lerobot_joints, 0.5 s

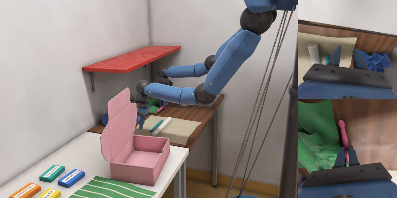R joints 3 39 44 0 -79 -93, 664 -242 28, 7 0 -100, -100 0 -7, 14. L joints -5 26 70 2 -81 -85, 648 158 53, 26 -5 -96, 97 0 26, 38. Torso joints 719. Base. Camera -22 1369 642, 42 -86 -31, -90 -42 -5
{"right_j1.pos": 2.6, "right_j2.pos": 39.0, "right_j3.pos": 44.4, "right_j4.pos": 0.2, "right_j5.pos": -79.2, "right_j6.pos": -92.9, "right_grip.pos": 14, "left_j1.pos": -5.2, "left_j2.pos": 25.9, "left_j3.pos": 70.1, "left_j4.pos": 1.7, "left_j5.pos": -80.8, "left_j6.pos": -85.2, "left_grip.pos": 41, "t1.pos": 719.1, "forward.pos": 0.0, "left.pos": 0.0, "turn_left.pos": 0.0}

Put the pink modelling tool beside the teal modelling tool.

{"right_j1.pos": -3.4, "right_j2.pos": 28.3, "right_j3.pos": 66.0, "right_j4.pos": -0.6, "right_j5.pos": -85.6, "right_j6.pos": -86.6, "right_grip.pos": 0, "left_j1.pos": -5.1, "left_j2.pos": 25.9, "left_j3.pos": 70.1, "left_j4.pos": 1.7, "left_j5.pos": -80.8, "left_j6.pos": -85.2, "left_grip.pos": 41, "t1.pos": 719.2, "forward.pos": -0.1, "left.pos": 0.0, "turn_left.pos": 0.0}
